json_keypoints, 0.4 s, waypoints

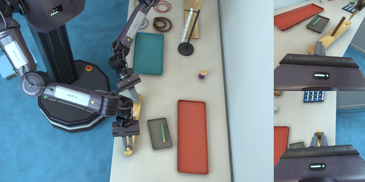R 697 -112 109, 53 -28 -80, -61 -78 -13, 11. L 536 83 49, 87 -12 -48, -14 -99 0, 0. Camera 949 -371 1334, -31 34 -89, 66 75 5
{"right": {"points": [633.7, -78.8, 205.5, 706.7, -100.4, 111.5, 688.0, -124.4, 107.4]}, "left": {"points": [432.3, 97.5, 107.3, 534.9, 72.6, 49.3, 537.7, 92.4, 49.2]}}

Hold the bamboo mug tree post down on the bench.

{"right": {"points": [633.2, -76.8, 199.0, 702.9, -102.6, 104.2, 690.6, -118.2, 101.6]}, "left": {"points": [431.0, 98.9, 93.7, 530.6, 75.1, 30.3, 533.4, 94.8, 30.5]}}
